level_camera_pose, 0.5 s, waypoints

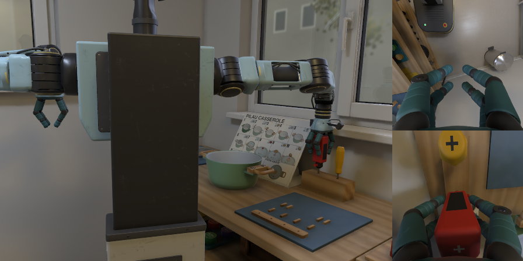R 499 283 1251, -1 100 0, -85 -1 -52, 41, tips 19 -30 131, 19 27 131, -19 29 131, -19 -27 131. L -481 155 1062, 0 100 0, -96 0 -27, 16, tips 19 16 131, 19 -16 131, -19 -16 131, -19 16 131. Base. Camera 446, 0 16 99, 100 -1 0
R625571563499600500415499448041t500500500i500500500m500500500r500500500 L380539515500600500404500473016t500500500i500500500m500500500r500500500 B500500500

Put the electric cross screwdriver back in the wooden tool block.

R623547563499600500414500449057t500489500i500514500m500512500r500487500
